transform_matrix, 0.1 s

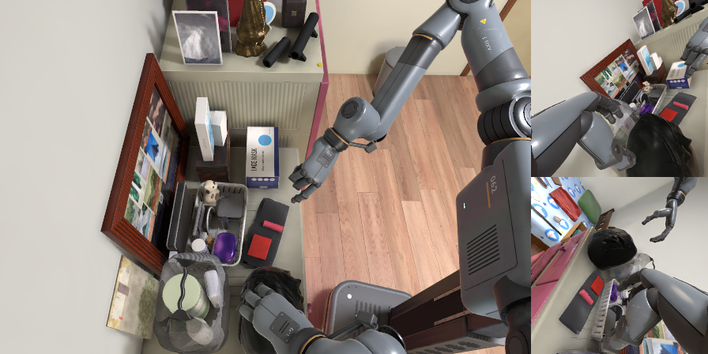R 500 -101 1278, 52 -2 -85, 15 99 7, 57, tips 17 -3 124, 28 96 125, 6 44 75, -13 41 67. L 494 235 1360, 11 -18 -98, -89 41 -18, 62, tips 17 -8 124, 27 -86 125, 6 -87 125, -16 -86 121. Camera 494 361 2058, 10 -50 -86, -97 -22 2
right matrix: -0.841 0.153 0.520 0.500 0.166 0.986 -0.021 -0.101 -0.515 0.069 -0.854 1.278; gripper: 0.057; thumb: 0.017 -0.003 0.124; index: 0.028 0.096 0.125; middle: 0.006 0.044 0.075; ring: -0.013 0.041 0.067
left matrix: -0.435 -0.893 0.114 0.494 -0.894 0.413 -0.177 0.235 0.111 -0.179 -0.978 1.360; gripper: 0.062; thumb: 0.017 -0.008 0.124; index: 0.027 -0.086 0.125; middle: 0.006 -0.087 0.125; ring: -0.016 -0.086 0.121

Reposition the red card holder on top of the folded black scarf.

right matrix: -0.843 0.154 0.515 0.494 0.165 0.986 -0.025 -0.114 -0.512 0.064 -0.857 1.286; gripper: 0.056; middle: 0.006 0.044 0.074
left matrix: -0.436 -0.893 0.113 0.494 -0.894 0.414 -0.174 0.235 0.109 -0.177 -0.978 1.360; thumb: 0.017 -0.007 0.124; middle: 0.006 -0.086 0.125; ring: -0.016 -0.087 0.121
